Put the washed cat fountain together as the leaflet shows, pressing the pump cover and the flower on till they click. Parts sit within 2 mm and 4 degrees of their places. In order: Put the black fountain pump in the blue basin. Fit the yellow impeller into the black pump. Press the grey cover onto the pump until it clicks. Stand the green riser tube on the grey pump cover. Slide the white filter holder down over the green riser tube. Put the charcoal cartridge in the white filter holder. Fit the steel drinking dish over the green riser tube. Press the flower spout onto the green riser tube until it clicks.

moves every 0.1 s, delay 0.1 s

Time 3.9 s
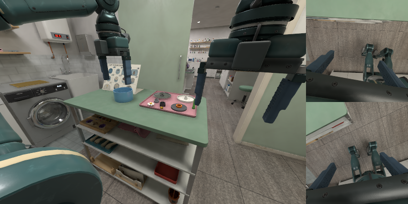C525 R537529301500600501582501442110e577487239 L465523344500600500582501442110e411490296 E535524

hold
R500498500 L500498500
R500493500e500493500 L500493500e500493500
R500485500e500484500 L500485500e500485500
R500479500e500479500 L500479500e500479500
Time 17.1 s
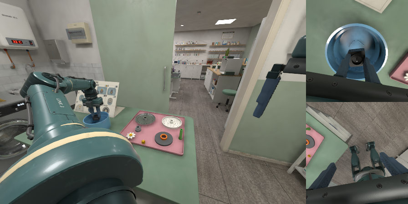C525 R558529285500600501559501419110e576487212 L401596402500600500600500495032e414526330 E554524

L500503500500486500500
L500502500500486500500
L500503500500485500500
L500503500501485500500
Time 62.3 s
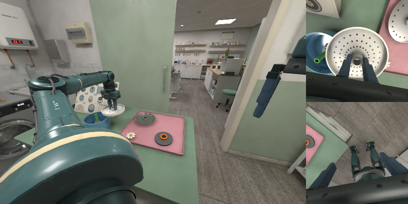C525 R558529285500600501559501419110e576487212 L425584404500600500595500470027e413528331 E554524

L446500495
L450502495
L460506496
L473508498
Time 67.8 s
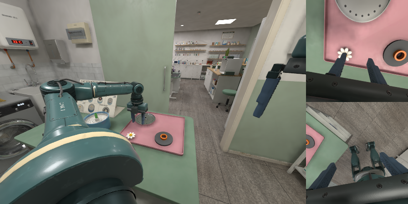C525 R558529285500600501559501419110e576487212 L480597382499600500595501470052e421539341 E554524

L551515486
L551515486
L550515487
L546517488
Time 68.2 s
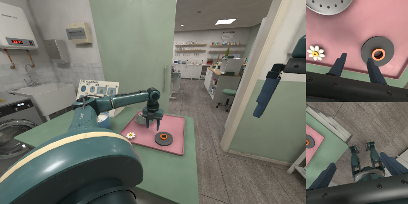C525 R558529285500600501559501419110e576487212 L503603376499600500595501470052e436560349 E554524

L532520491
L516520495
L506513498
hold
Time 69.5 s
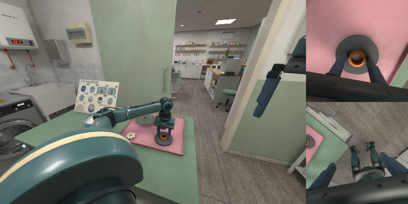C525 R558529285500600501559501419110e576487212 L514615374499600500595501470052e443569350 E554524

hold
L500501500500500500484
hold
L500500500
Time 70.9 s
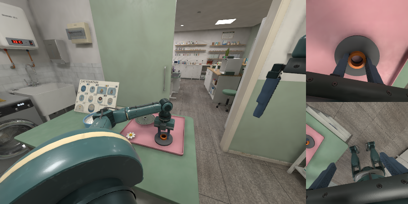C525 R558529285500600501559501419110e576487212 L514615374500600500595500470041e443569350 E554524

L493474502
L479469506
L465471509
L455475512
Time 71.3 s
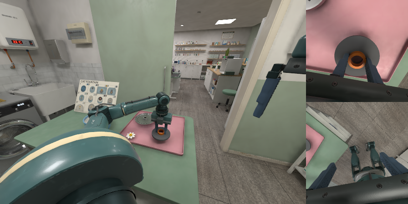C525 R558529285500600501559501419110e576487212 L505604376500600500595500470041e436560349 E554524

L452481513
L451484513
L450486513e472449476
L449486513e477459475
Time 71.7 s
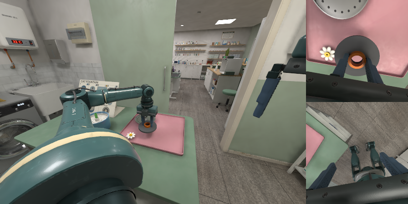C525 R558529285500600501559501419110e576487212 L484597381500600500595500469041e421538341 E554524

L450486513e481467475
L450486514
L450486513
L450487513
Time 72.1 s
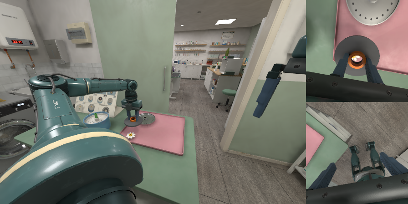C525 R558529285500600501559501419110e576487212 L462590387501600500595499470041e414526330 E554524

L450488513
L450489513
L449490513
L448491513
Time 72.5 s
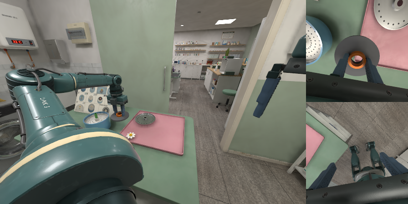C525 R558529285500600501559501419110e576487212 L440586392501600500595499470041e410522324 E554524

L448492513
L449495513
L449498513
L450501512
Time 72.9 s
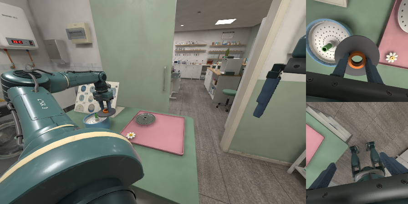C525 R558529285500600501559501419110e576487212 L417583398501600500595499470041e409524324 E554524

L453504512
L464508509500500502500
L477510506
L490507503
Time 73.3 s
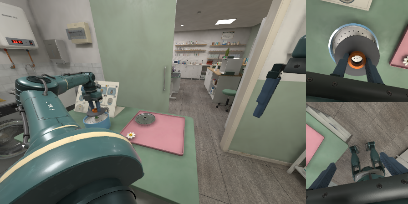C525 R558529285500600501559501419110e576487212 L401586402500600500595500470041e411529328 E554524

hold
L500500500
hold
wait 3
L500509499503501499500
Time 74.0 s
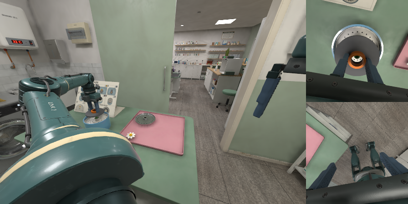C525 R558529285500600501559501419110e576487212 L400587402499600500595500470041e411529328 E554524

L500518498506501498500
L500520498506500497500
L500517499505500498500
L500512500503500499500
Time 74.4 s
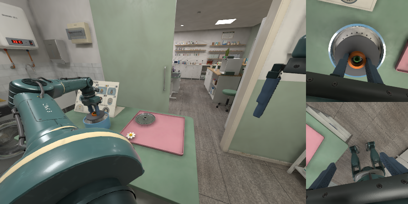C525 R558528285500600501559501419110e576487212 L400594402502600507595500469041e407530324 E554524

L500505501
L500501502
L501501502
L501501501498500501500
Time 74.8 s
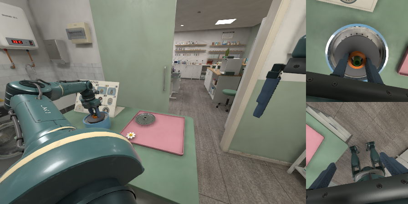C525 R558529285500600501559501419110e576487212 L400597402503600509595500469041e407531324 E554524

L500501501496500502500
L500502501495500502500
L500502500494500502500
hold
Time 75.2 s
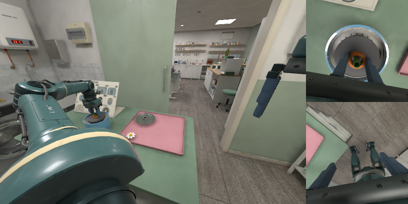C525 R558529285500600501559501419110e576487212 L400597403501600503595500469041e410532328 E554524

hold
L500500499499500500500
hold
hold
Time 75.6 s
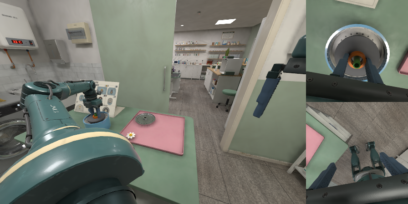C525 R558528285500600501559501419110e576487212 L401597402500600500595500469041e411533329 E554524

L500505500
L500510500
L500511500
L500509500
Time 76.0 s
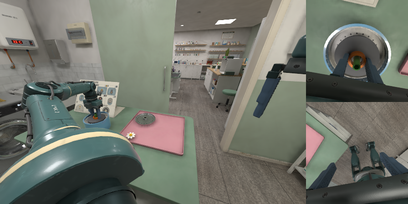C525 R558529285500600501559501419110e576487212 L401600402500600500595500469041e411534330 E554524

hold
L500501500
hold
hold
L500500500500500500510
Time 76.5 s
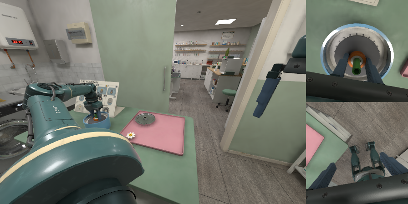C525 R558529285500600501559501419110e576487212 L401602402500600500595500469041e411534330 E554524

L500500500500500500509
L500499500
L500498500
L500491500
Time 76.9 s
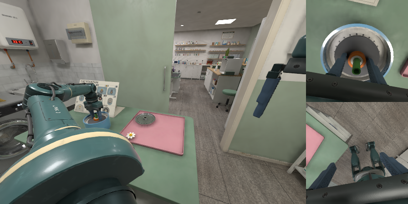C525 R558529285500600501559501419110e576487212 L401602402500600500595500469051e411534330 E554524

L500483500
L500476500
L500473500
L500477500
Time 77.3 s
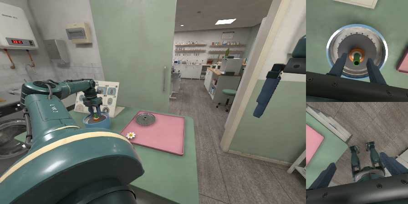C525 R558529285500600501559501419110e576487212 L401592402500600500595500469050e410531329 E554524

L500484500
L500491500
hold
hold
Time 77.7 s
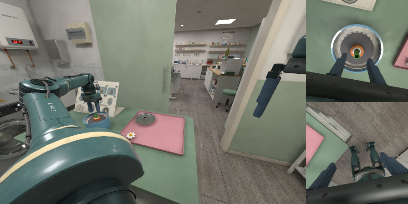C525 R558529285500600501559501419110e576487212 L401587402500600500595500469050e411530328 E554524

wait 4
L513500503500500500497
L527501506
L539502509
L546502511
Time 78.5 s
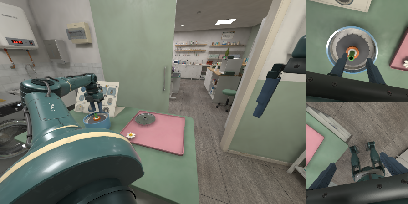C525 R558529285500600501559501419110e576487212 L408588404500600500595500469047e412530330 E554524

L550504512e512503513
L550506511e513507515
L551508511
L550509511
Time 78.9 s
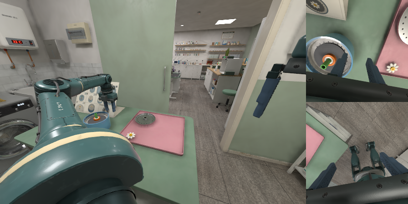C525 R558528285500600501559501419110e576487212 L430589409499600500595501469047e418534337 E554524

L549510512
L549512511
L550514511
L549515511
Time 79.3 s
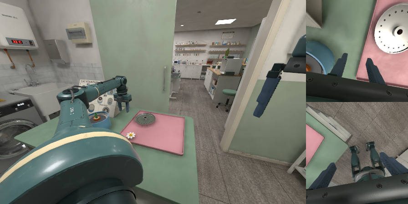C525 R558528285500600501559501419110e576487212 L452594414499600500595501469047e427549346 E554524

L549516511
L548517511
L546521510
L539524509
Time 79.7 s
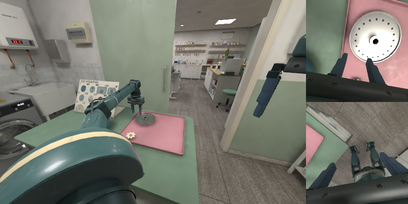C525 R558528285500600501559501419110e576487212 L473601419500600500595500469047e445562353 E554524

L526524506
L514521503
L505513502
hold
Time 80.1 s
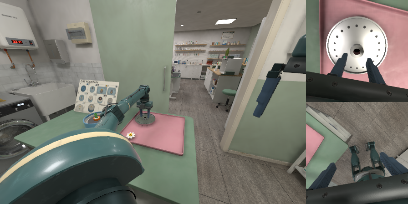C525 R558528285500600501559501419110e576487212 L483611421500600500595500469047e452566354 E554524

L500500500
hold
L500500501
L499500506
L498500511
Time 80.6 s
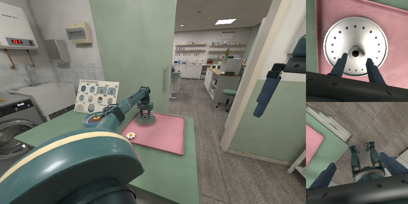C525 R558528285500600501559501419110e576487212 L483611422500600500595500469047e454566354 E554524

L499503508
L499507503
L499509500
L500508500
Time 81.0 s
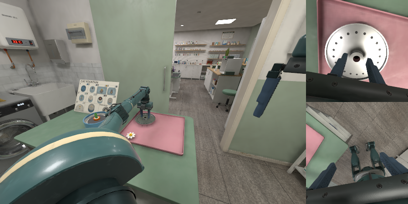C525 R558528285500600501559501419110e576487212 L482613425500600500595500469047e456566355 E554524

L501505500
L500503500
hold
hold
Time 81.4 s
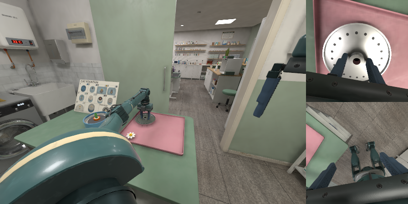C525 R558528285500600501559501419110e576487212 L482615425500600500595500469047e456567354 E554524

L500500500500500500482
hold
hold
hold
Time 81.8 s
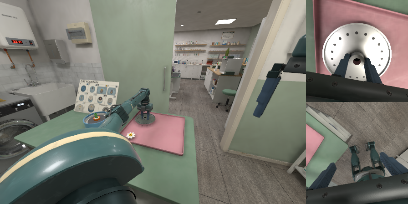C525 R558528285500600501559501419110e576487212 L482615425500600500595500469035e456567354 E554524

hold
hold
L500499500500500500492
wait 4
L499487500
L496474499
L486466496
